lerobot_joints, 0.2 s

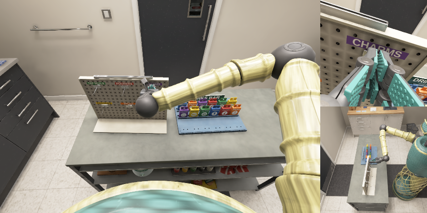R joints 99 23 70 127 25 93 -69, 703 63 312, 91 0 -42, 0 -100 0, 3. Torso joints 763. Base. Camera 130 2 791, 69 2 -73, 3 -100 0
{"j1.pos": 99.4, "j2.pos": 22.7, "j3.pos": 70.4, "j4.pos": 126.5, "j5.pos": 25.0, "j6.pos": 93.4, "j7.pos": -68.7, "grip.pos": 3, "t1.pos": 762.6, "forward.pos": 0.0, "left.pos": 0.0, "turn_left.pos": 0.0}

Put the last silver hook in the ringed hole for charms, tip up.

{"j1.pos": 99.4, "j2.pos": 22.8, "j3.pos": 70.3, "j4.pos": 126.4, "j5.pos": 24.9, "j6.pos": 93.1, "j7.pos": -68.8, "grip.pos": 17, "t1.pos": 762.6, "forward.pos": 0.0, "left.pos": 0.0, "turn_left.pos": 0.0}
